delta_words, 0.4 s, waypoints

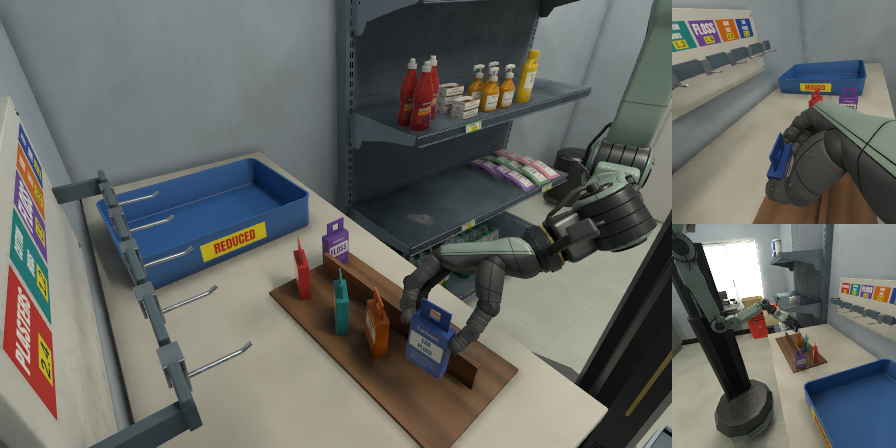R 132 401 357, -49 71 -51, -72 0 69, 53, tips 19 20 149, 28 92 150, 5 93 150, -16 87 146. Camera 552, 0 54 84, 100 1 0

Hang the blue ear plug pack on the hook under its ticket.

R left 65 up 52 away 38 cw 2 close 14t501510499i500495500m500497499r500500500
